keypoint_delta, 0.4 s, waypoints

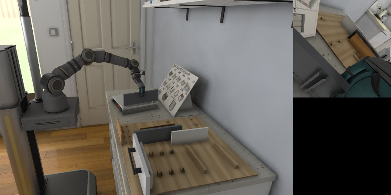R -26 513 1324, 2 100 0, 43 -1 -91, 11, tips 13 27 104, 18 50 105, 3 50 105. Base. Camera 627, 1 37 93, 100 -2 0

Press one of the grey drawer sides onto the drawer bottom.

R501500497505499490496499510t502516495i499490497m501494498 B500500500
